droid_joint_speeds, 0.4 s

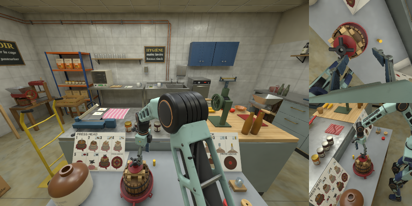R joints -19 32 5 94 -3 54 -44, 510 202 251, 0 0 -100, 94 -35 -1, 91. Torso joints 403. Base. Camera 13 135 818, 93 0 -37, 0 -100 0

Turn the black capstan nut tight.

[-0.11, -0.05, 0.09, 0.10, -0.05, -0.03, -0.06, 0.34, 0.000, 0.000, 0.000, 0.000]
